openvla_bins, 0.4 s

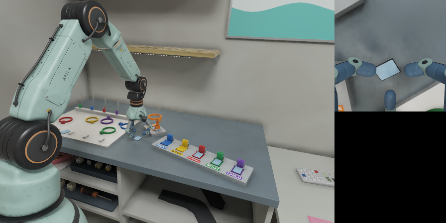R -147 112 1000, -4 94 34, -100 -4 -1, 45, tips 0 -31 133, 26 15 133, -26 15 133. Base. Camera 487, 4 -94 -35

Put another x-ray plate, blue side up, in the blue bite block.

129 133 134 128 128 128 81 128 128 128 128 128 128 128 128 128 128 128 128
